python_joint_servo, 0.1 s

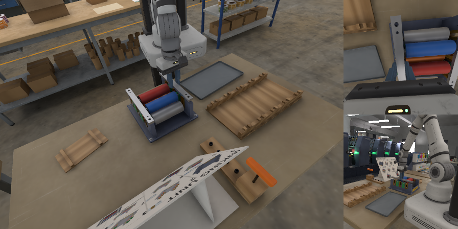R joints 15 20 129 0 32 -25, 444 -100 121, -1 0 -100, 19 -98 0, 21. Torso joints 568. Base. Camera 993 -272 552, -66 17 -73, 35 93 -9
arm.servo_j([0.254, 0.352, 2.243, -0.006, 0.554, -0.440])
arm.gripper.move(0.021)
torso.move(0.568)
base.move(0.000, 0.000, 0.000)

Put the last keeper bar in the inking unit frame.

arm.servo_j([0.246, 0.358, 2.251, -0.005, 0.540, -0.434])
arm.gripper.move(0.000)
